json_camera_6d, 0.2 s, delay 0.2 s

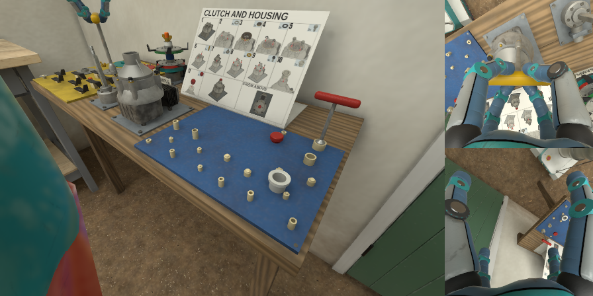R 394 -131 -177, 0 79 61, -68 -45 58, 126, tips 0 -73 123, 72 0 123, 0 72 123, -72 0 123. L -284 -294 436, -1 79 61, -94 -21 26, 18, tips 0 15 122, 16 0 122, 0 -16 122, -16 0 122. Base. Head 47 37. Camera 1089, 0 -79 -61
{"right": {"position": [0.394, -0.131, -0.177], "rotation": [-0.733, 0.412, -0.541, -0.680, -0.446, 0.582], "gripper": 0.126, "thumb": [0.000, -0.073, 0.123], "index": [0.072, 0.000, 0.123], "middle": [0.000, 0.072, 0.123], "ring": [-0.072, 0.000, 0.123]}, "left": {"position": [-0.284, -0.294, 0.436], "rotation": [-0.333, 0.576, -0.747, -0.943, -0.209, 0.260], "gripper": 0.018, "thumb": [0.000, 0.015, 0.122], "index": [0.016, 0.000, 0.122], "middle": [0.000, -0.016, 0.122], "ring": [-0.016, 0.000, 0.122]}, "base": [0.000, 0.000, 0.000], "head": [0.823, 0.653]}

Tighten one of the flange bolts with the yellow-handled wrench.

{"right": {"position": [0.394, -0.132, -0.177], "rotation": [-0.733, 0.413, -0.540, -0.680, -0.446, 0.582], "gripper": 0.126, "thumb": [0.000, -0.073, 0.123], "index": [0.072, 0.000, 0.123], "middle": [0.000, 0.072, 0.123], "ring": [-0.072, 0.000, 0.123]}, "left": {"position": [-0.284, -0.293, 0.436], "rotation": [-0.949, 0.187, -0.255, -0.315, -0.583, 0.749], "gripper": 0.004, "thumb": [0.000, -0.002, 0.112], "index": [-0.008, 0.003, 0.108], "middle": [0.000, 0.007, 0.107], "ring": [0.008, 0.003, 0.107]}, "base": [0.000, 0.000, 0.000], "head": [0.822, 0.652]}
